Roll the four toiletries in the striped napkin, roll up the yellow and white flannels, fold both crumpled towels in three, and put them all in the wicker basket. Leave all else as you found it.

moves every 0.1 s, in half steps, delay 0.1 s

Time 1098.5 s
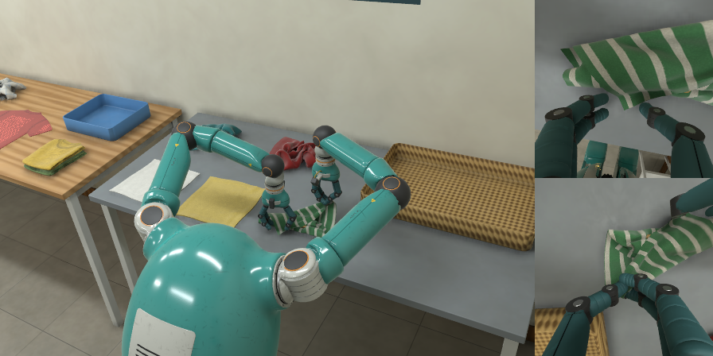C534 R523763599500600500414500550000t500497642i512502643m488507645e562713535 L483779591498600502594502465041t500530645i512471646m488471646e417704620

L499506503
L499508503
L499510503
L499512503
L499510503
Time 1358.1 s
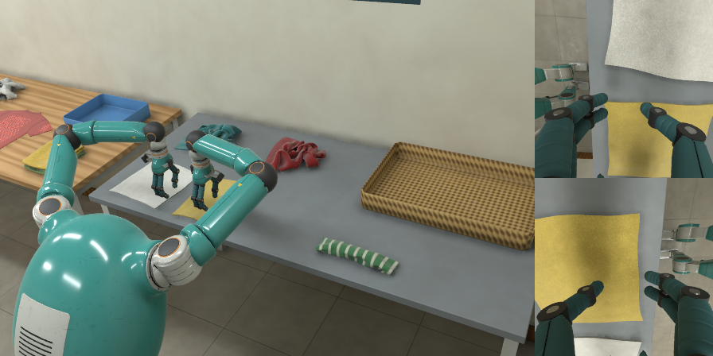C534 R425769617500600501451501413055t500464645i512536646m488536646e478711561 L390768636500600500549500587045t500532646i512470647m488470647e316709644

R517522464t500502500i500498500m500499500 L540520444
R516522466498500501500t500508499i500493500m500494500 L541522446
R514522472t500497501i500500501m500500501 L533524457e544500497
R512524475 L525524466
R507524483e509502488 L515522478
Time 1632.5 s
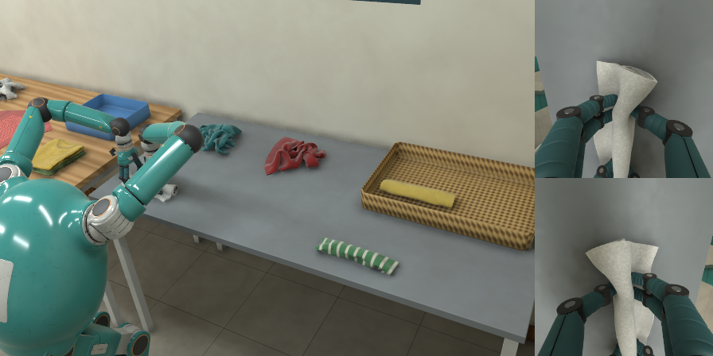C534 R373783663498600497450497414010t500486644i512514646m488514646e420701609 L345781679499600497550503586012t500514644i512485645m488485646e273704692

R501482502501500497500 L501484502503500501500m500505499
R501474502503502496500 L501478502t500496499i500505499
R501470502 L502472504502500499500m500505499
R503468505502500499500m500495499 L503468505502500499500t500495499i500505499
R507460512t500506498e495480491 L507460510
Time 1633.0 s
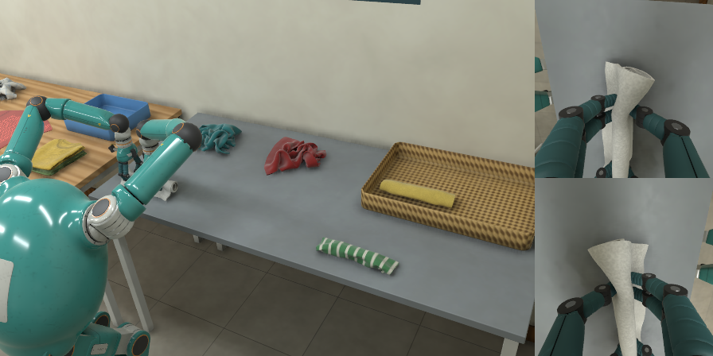C534 R373777664500600499449499414010t500487644i512513646m488514646e420698608 L345776679499600499551501586009t500512644i512486646m488487646e273701691

R509450516i500495499 L510452515m500505499
R510448518 L510448518t500495498i500506498e505476488
R510448519 L510448519
R513450520t500507497i500495498m500495498 L511448521t500494498m500505498
R514450522 L512450523
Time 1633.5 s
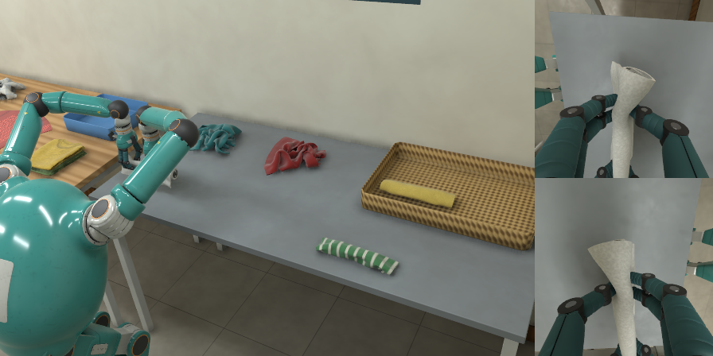C534 R376763668500600499449499414009t500486645i512512646m488513646e418694607 L348763684499600499551501586008t500512644i512487646m488487646e274696689

R519458531e487488505 L519458531
R524464539502500499500e483492511 L524464539503500501500i500506498m500505498
R526472547e481500519 L527472547
R529478550e481508524 L528478551
R530480552e477510529 L529480553
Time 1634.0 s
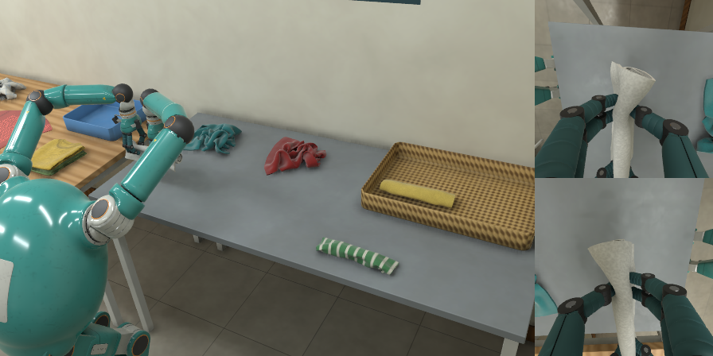C534 R382753678500600499449500414009t500486645i512512646m488513646e413693611 L354753694499600500551501586008t500512644i512487646m488487646e280695687

R529480550e475510529 L528480551
R525482541e477508524 L523484542
R518488529e481506519 L516490530
R509496516e490504510 L509496516
R503498505
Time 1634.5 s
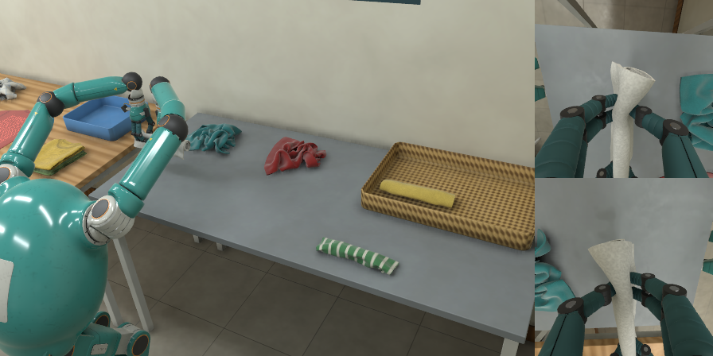C534 R388749689500600499449499414009t500486645i512512646m488513646e408695617 L360749704499600500551501586008t500512644i512487646m488487646e288697686

hold
hold
hold
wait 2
B500498500
B501496500
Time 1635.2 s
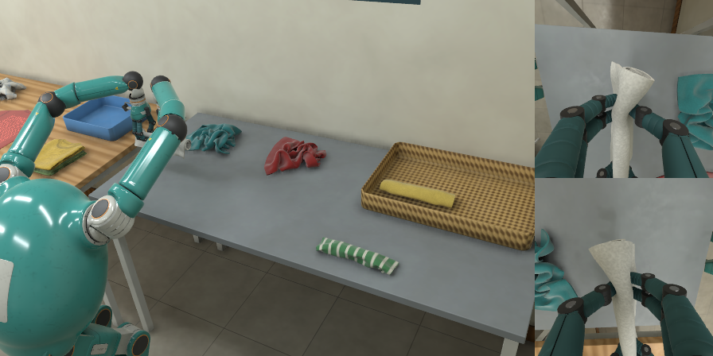C534 R388749689501600499449500414009t500486645i512512646m488513646e408695617 L360749705499600500551500586008t500512644i512487646m488487646e288696686

B501494500
B501493500
B501492500
B502490500
B502488500
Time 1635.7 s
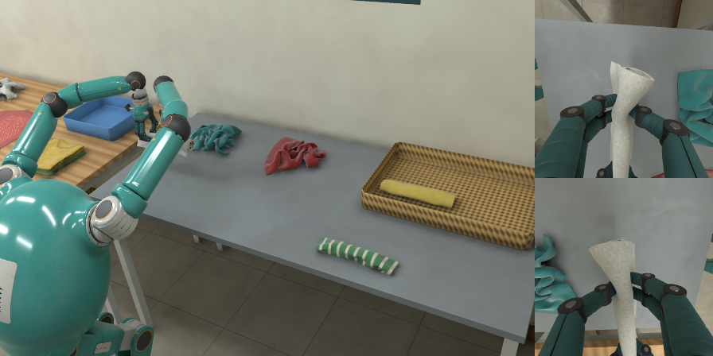C534 R392749688501600499449500414009t500486645i512512646m488513646e412695615 L364748703499600500551500586008t500512644i512487646m488487646e292696684

B503487500
B503485500
B503484500
B503482500
B503481500
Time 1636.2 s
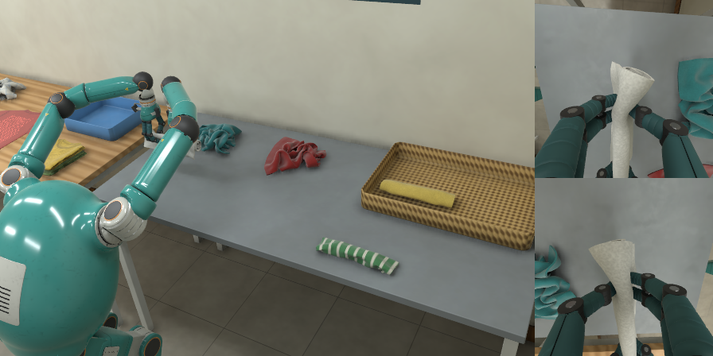C534 R400749685501600499449500414009t500486645i512512646m488513646e420695612 L372748700499600500551500586008t500512644i512487646m488487646e300696682

B504479500
B504478500
B504476500
B504475500
B505474500
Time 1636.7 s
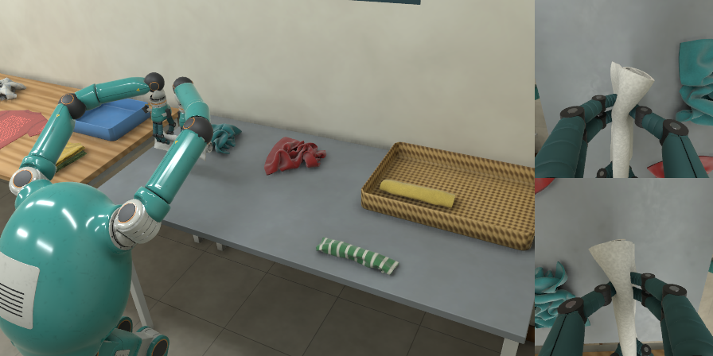C534 R413749680501600499449500414009t500486645i512512646m488513646e431695608 L385748695499600500551500586008t500512644i512487646m488487646e312696677

B505473500
B505471500
B506470500
B506469500
B506468500
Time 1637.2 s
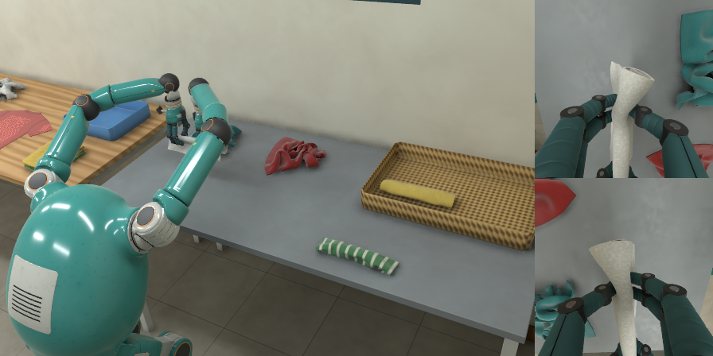C534 R427749675501600499449500414009t500486645i512512646m488513646e446695603 L399748691499600500551500586008t500512644i512487646m488487646e327696672

B506467500
B506466500
B506465500
B506464500
B506463500
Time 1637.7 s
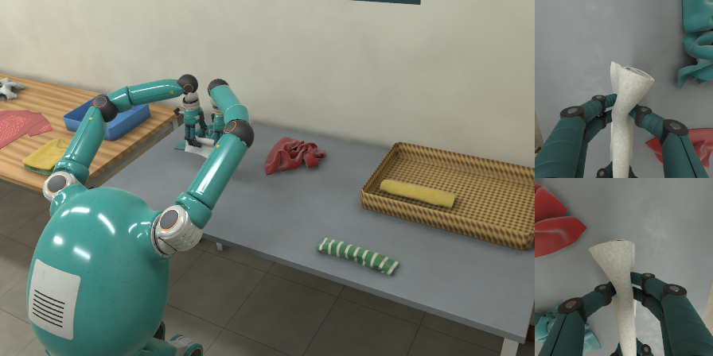C534 R444749669501600499449500414009t500486645i512512646m488513646e464695596 L416749684499600500551500586008t500512644i512487646m488487646e344696666

B507462500
B507462500
B507462500
B507461500
B507460500
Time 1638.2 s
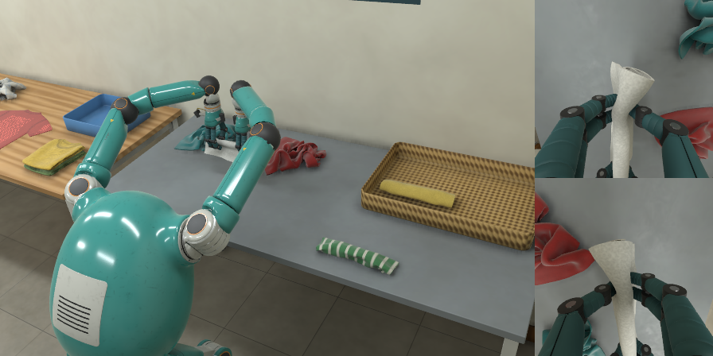C534 R464749662501600499449500414009t500486645i512512646m488513646e484695589 L436749677499600500551500586008t500512644i512487646m488487646e364696658

B507460500
B508459500
B508459500
B507459501
B507459500
